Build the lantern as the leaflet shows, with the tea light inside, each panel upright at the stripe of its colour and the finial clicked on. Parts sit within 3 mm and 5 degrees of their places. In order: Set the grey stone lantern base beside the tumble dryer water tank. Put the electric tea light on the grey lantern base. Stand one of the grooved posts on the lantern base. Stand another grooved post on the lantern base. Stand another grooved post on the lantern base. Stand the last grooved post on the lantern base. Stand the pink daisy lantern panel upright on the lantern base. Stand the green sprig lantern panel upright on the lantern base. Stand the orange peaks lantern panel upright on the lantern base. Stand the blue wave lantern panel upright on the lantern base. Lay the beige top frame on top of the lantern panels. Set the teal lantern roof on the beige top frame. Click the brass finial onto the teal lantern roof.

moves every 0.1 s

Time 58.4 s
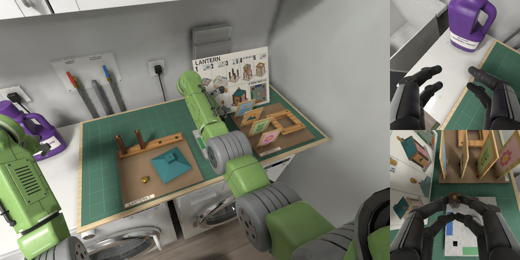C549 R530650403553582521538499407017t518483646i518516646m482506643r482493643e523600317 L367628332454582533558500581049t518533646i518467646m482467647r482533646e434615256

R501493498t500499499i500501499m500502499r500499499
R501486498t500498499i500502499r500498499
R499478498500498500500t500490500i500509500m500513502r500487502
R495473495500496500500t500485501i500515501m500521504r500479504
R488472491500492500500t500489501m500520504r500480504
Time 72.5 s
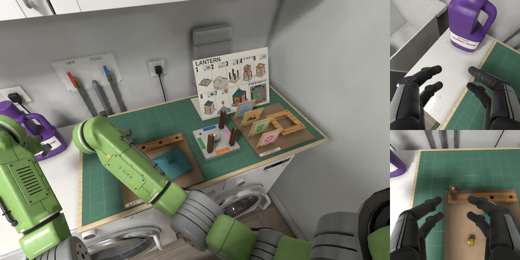C549 R430638354480582554593499536048t518468647i518532647m482532646r482468647e503612280 L367628332454582533558500582049t518533646i518467646m482467647r482533646e435615257

R497507504
R500504503
hold
hold
hold
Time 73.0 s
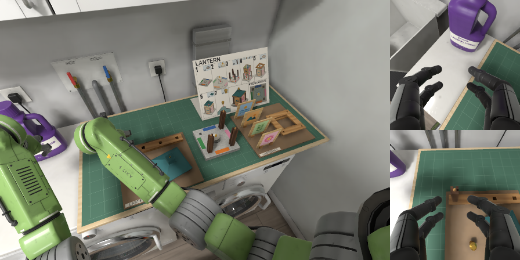C549 R429640356480582554593500536048t518468647i518532647m482532646r482468647e502612280 L367628332454582533558500581049t518533646i518467646m482467647r482533646e434615256

R500503503t500505500i500495500m500495500r500505500
R499509507
R497514511t500505500i500495500m500495500r500505500
R496517512500501500500t500501500i500499500m500499500r500501500
R497516510t500506499i500492498m500492499r500508498
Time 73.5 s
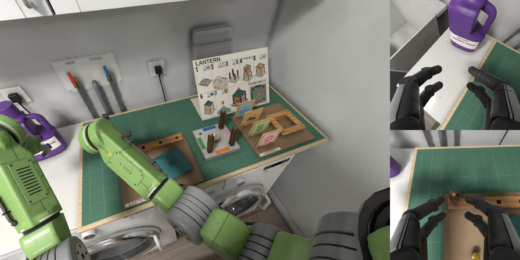C549 R427647361481582554594499535038t518473647i518527647m482527646r482473647e501612283 L367628332454582533558500581049t518533646i518467646m482467647r482533646e434615256

R499512507t500502500i500498500m500498500r500503500
R500506504t500504499i500494499m500495499r500506499
R501502501t500499501i500501501m500501501r500499501
R501500500t500499500
hold
hold
